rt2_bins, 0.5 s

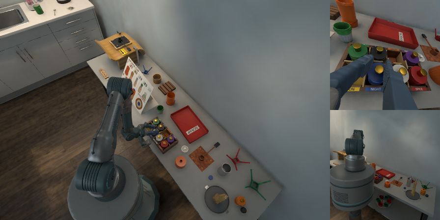R 491 38 916, 68 -40 -61, -50 -86 0, 29. Base. Camera 67 -293 2090, 45 27 -85, 55 -84 2

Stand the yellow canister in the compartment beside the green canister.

0 130 150 168 128 128 141 160 128 128 128
